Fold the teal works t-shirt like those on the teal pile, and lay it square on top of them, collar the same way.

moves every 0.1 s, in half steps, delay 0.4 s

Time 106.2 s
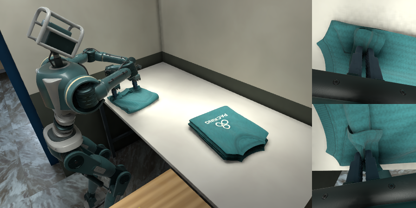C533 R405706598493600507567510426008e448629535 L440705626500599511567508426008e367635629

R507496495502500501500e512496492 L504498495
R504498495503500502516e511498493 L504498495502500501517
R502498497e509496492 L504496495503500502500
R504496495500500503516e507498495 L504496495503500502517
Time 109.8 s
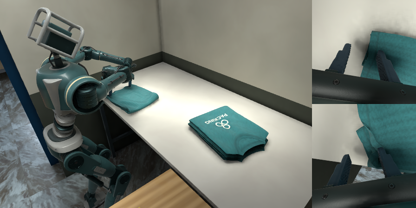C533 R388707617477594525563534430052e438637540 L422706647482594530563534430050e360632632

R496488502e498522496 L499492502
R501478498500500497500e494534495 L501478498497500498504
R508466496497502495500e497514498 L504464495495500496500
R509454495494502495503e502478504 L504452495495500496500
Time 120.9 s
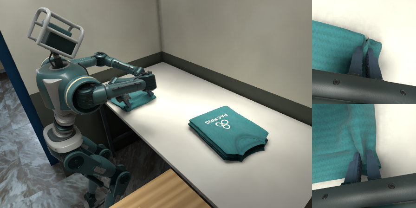C533 R435707566526594523567500426012e474636505 L470707598526594523567500426007e388638614

L502496501
R500500500
L500500500
hold
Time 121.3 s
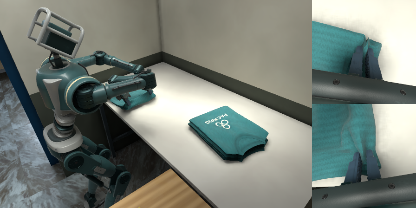C533 R435704566526594523567500426012e475633505 L470704599526594523567500426007e388636615

hold
hold
hold
hold
hold
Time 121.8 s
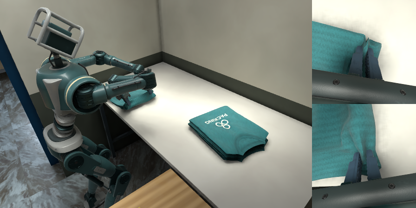C533 R435704566526594523567500426012e475633505 L470703599526594523567500426007e388636615

hold
R500506500 L501506498
R500512500 L502512497
R501514498 L502516497
R501514498 L501516498
R501514498502498501500 L500514497500498500500
R501514498 L502514497
R502514497 L502514497
R501514498 L502514497
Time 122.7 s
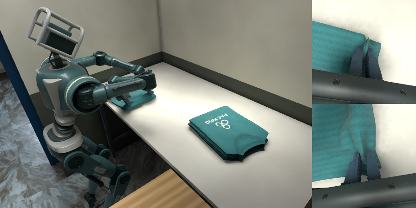C533 R435706566526594523567500426012e475634505 L470705598526594523567500426007e388637614

L501510498
R500506500
hold
hold
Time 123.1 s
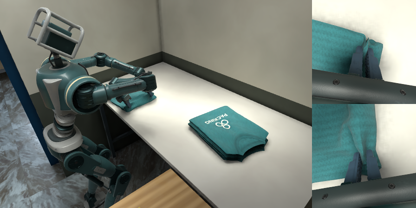C533 R435708566525594523567500426012e475636504 L470708598525594523568500426007e389639613

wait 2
L500504500
hold
L502504501500500500509
L503504500
L502502497500500500507
L502500497
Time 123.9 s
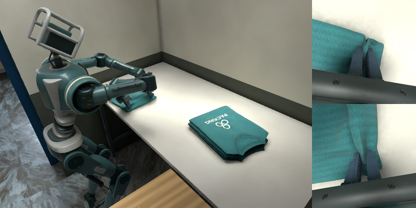C533 R435710565525594524567501426012e475637504 L471709598525594523568500426007e389640613

L504500495500500500505
L505502497
L504504498500500500505
L504502498
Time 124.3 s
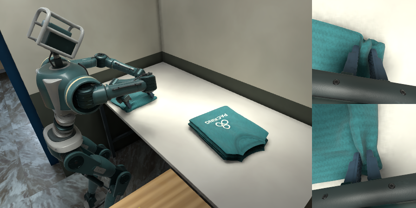C533 R435710565525594524567501426012e475637504 L471710597525594523568500426020e389640612

L504502498500500500505
L504504495
L504504495500500500505
L505502497
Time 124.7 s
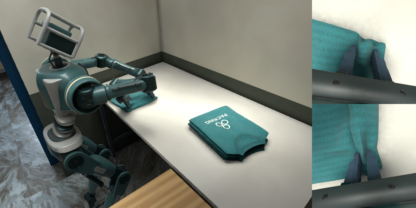C533 R435710565525594524567501426012e475637504 L472710597525594523568500426031e390640611

L504504498500500500505
L504504498
L504504498500500500505
L505502497
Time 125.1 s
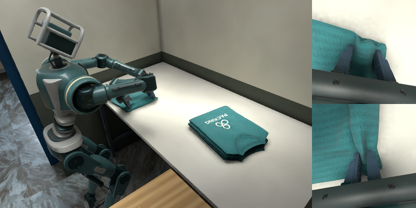C533 R435710565525594524567501426012e475637504 L472710596526594524568500426040e391640611

L504504498499500502505
L504504498
L504504498500500500500
hold
